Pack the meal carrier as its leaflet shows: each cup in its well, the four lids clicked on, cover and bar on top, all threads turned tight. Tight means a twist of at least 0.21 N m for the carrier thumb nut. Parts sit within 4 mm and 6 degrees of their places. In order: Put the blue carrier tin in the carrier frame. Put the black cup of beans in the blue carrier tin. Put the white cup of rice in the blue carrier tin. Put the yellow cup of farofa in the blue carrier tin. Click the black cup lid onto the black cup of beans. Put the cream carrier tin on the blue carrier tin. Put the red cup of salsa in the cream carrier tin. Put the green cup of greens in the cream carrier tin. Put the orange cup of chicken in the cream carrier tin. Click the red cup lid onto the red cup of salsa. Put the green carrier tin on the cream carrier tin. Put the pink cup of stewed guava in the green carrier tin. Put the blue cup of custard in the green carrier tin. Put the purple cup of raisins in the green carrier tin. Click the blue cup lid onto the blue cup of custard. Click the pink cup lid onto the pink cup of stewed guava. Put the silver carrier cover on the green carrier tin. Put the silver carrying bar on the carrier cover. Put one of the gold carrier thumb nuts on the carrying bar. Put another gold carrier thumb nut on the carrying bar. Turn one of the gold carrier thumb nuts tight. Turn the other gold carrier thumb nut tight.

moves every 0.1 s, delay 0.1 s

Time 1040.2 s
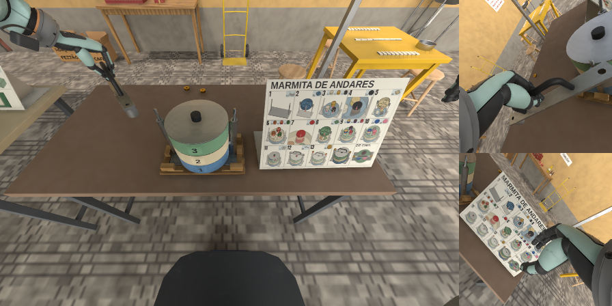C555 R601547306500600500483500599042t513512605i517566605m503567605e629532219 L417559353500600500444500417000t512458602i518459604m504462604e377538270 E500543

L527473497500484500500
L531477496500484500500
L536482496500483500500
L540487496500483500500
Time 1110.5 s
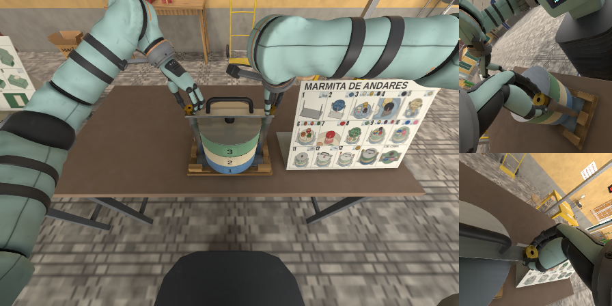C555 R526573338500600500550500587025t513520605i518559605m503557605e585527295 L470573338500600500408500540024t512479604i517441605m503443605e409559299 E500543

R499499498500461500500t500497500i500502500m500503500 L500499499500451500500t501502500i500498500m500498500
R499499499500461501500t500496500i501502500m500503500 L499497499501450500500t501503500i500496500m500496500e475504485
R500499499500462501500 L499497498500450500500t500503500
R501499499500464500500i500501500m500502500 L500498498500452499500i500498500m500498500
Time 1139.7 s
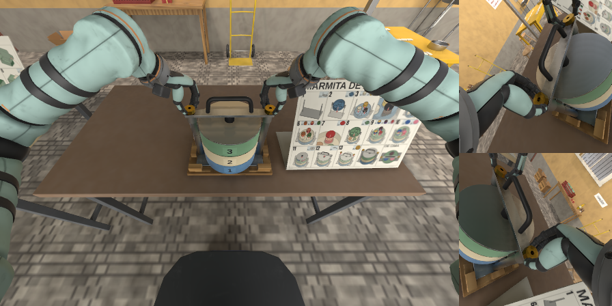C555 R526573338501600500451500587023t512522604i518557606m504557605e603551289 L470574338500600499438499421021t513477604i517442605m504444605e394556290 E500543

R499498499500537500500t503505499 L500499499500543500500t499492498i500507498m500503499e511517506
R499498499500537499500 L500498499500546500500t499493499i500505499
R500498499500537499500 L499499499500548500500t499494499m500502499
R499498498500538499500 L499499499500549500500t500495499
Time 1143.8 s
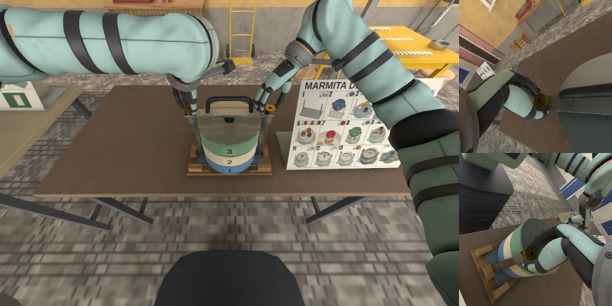C555 R526573337500600500409500458034t513516604i518563606m503562605e588557298 L470573338500600500563500423034t513484605i518438606m503438605e414525296 E500543

L500498498500500500500
hold
R501499499
L500499499
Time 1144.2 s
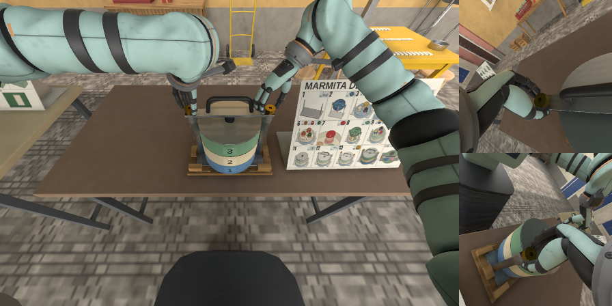C555 R526573337501600500409501458034t513516604i518563606m503562605e588557298 L470573338500600500563500423034t513484605i518438606m503438605e414524296 E500543

hold
R500499499
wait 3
R500498498500501501500t500505500i500494500m500495500 L499498499500501500500t500495500i500506500m501505500
R500498498499503501500 L499498498500502500500
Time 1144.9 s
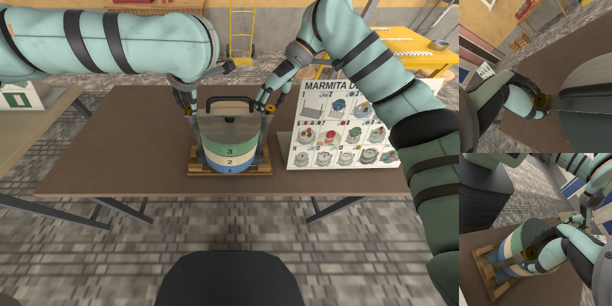C555 R526573338501600500409501459034t513516604i518563606m503562605e588557298 L470573338500600500563500423034t513484605i518438606m503438605e414525296 E500543

R500498499499506500500m500495500 L500498498500506500500t500495500m500505500
R500498499500512500500t500503499i500497499m500499499 L500498499500512500500t500494499i500504499m500500499
R500499499500527500500t501511498i499493498m500497499 L499499499500525500500t501488497i499508497m500501499e480530500
R500499498500541499500t502517495i499489496m500495498e523509486 L499499499500536500500t501486496i499509497m500502499
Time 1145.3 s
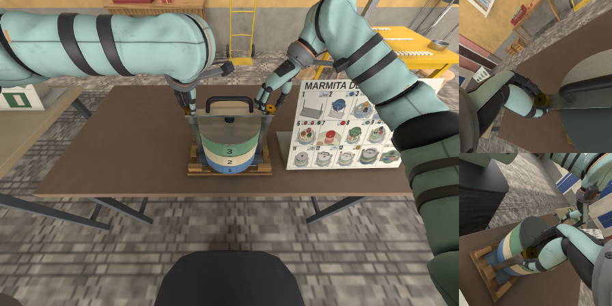C555 R526573337500600500405500468025t513520604i518558606m503558605e590558297 L470573337500600499555500416025t513481605i518442606m503443605e411527296 E500543

R499498498500547499500t503517495 L499499498500539499500t500489497
R499498499501548500500i499488497m500495499 L499499499500539499500t499489497
R500498499501546500500t506515496i499490498 L499498499500539499500t497489497i500510497
R500498499500543500500t506514497i499491498e510489494 L499498499500538499500t497487497i501512497m500503499
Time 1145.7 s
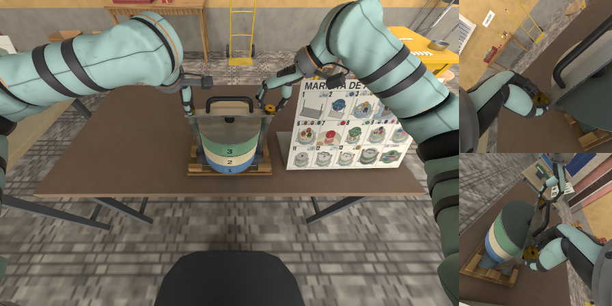C555 R526574338501600500406501535022t509522604i518556605m503556605e601558290 L470573338500600499502499400022t516478604i517443605m503444604e400543294 E500543

R500498499500540500500t507512498i499492498m501496499 L500499499501538499500t496488497
R500498499500539500500t508509498i499494498m500498499 L500499499501538500500e493527494
R501498499501538500500t509507499i499496499 L500498498500539500500t494490497i500511498
R502499500501537500500t506505499i499498500m500498499 L501499498500540500500t493491498i500510498m500501500
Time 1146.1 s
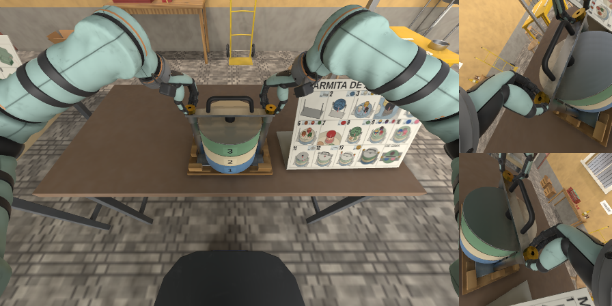C555 R526573337500600499444501583022t510522604i518555605m504557605e604551288 L470573338500600500447500415021t517477604i517442605m503445604e394555290 E500543

R503499500500537500500t503504499i499499500 L502499498500543500500t493493498i500510498e509519504
R502498499500537500500t504505499 L502499497500547500500t493495498m501500500
R500498498500538500500m500499500 L502499497500549500500t498498499i501508498
R499498498500539499500t505508499i499495499 L500499498500549500500t500499500i501505499m500498501
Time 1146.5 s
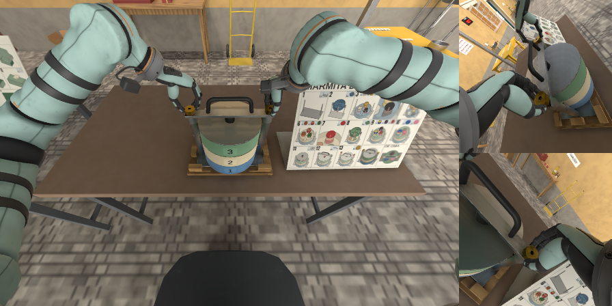C555 R526573338499600500496500600024t512520604i518557606m503557605e598541292 L470573338500600500407500464021t511477604i517441606m503445604e396562291 E500543

R500498498499541499500t502509498i499493498m500497499 L500499498500550500500i501506499m500499500e531495518
R501497498500540499500 L501498497500547501500t501495499i500510498m500501500
R500497498501525499500 L500498498500529501500t501496499m500501499
R499497499500509500500m500499500 L499498499500510500500t501495499m500502500
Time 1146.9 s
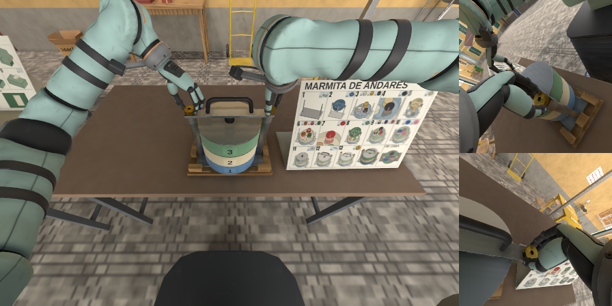C555 R526574337500600500553500585022t512521604i518557605m503556604e585526295 L470574337500600499407501536023t512478604i518442606m503443605e408560298 E500543

R499497499500502500500t505508499i499495499 Li500507498
Lt499495499
Rt506507499m500499500 Lt499496499
Rt505506499i500496499m500501500
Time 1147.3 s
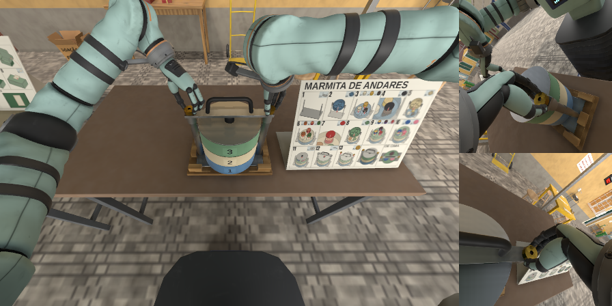C555 R526574338500600500560500580023t511521604i518557605m503556605e583524295 L470574338501600499411501545023t513478604i518442606m503444605e410559299 E500543

Rt504504499i500497499 Li500507499m500501500
Rt504503499
R498497499t503502499i499498499
Rt504504499i499497499 Lt498497500
Rt504508499i499494499m500498500 Lt498498500i500506499
Rt504512497i500491498m500497499 Lt499499500i500505499m500500499
R499498499t504516496i500489497m500495498 Lm500499500
R498498499500498500500t502508498i500495498m500498499 L499499498500497501500t500499500i500502500
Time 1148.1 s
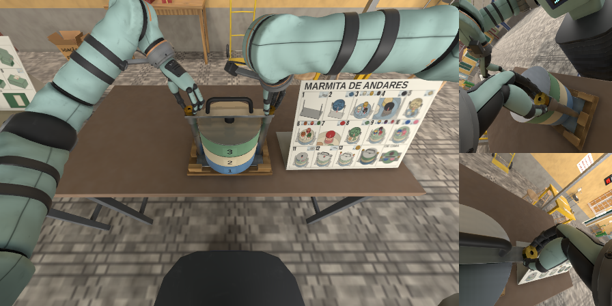C555 R526573338500600500560500580023t512521604i517557605m503556605e583524295 L470573338501600499411501545023t512478605i517442606m503444605e410559299 E500543

R498498499500494500500t500499500i500501500m500501500 L499499498500494501500t500499500i500501500m500501500
R498498499500489500500t500498500i499502500m500502500e508516502 L499499498500482500500t500501500i500499500m500499500
R498498499500483500500t500497500i500502500m500502500 L499499498500466500500t500501500i500498500
R499499499500480500500t501497500i500502500m500503500 L499499499501456500500t501502500i500497500m500497500
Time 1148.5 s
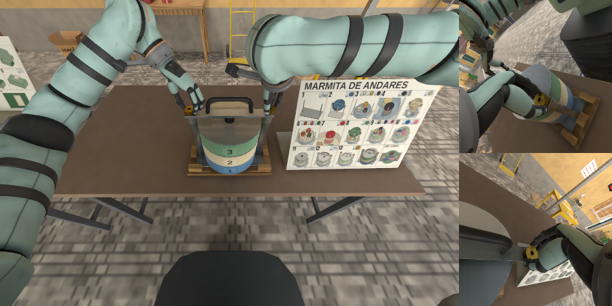C555 R525573338500600500552500585026t511520604i518559605m503558605e585527295 L470574337500600499405500532024t512479605i518441606m503443605e407560297 E500543

R500499498500480500500t501497500i500503500m500503500 L500498499501452500500t501503500i500497500m500497500e477506486
R500499498500481500500 L500498499500452500500t501504500i500495499m500495500
R501499499500481501500 L501498499500454500500t500503500i500497499m500497500
R501499499500482501500m500501500 L501498499501456500500i500499499e490489494
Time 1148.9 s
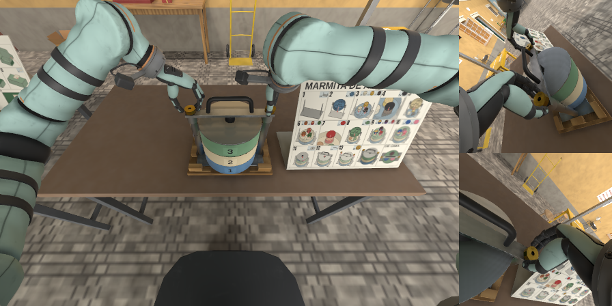C555 R525573338500600500524500597032t512517604i517562605m503561605e592535294 L470574337499600499407499464031t513482605i518437606m503439605e397561291 E500543

R501499499500482500500 L501498498501459499500i500501500
R500499499500482500500 L500498498500462499500
R500499499500483501500 L500498499500463500500i500501500
R500499499500483501500 L500498499500463500500i500501500
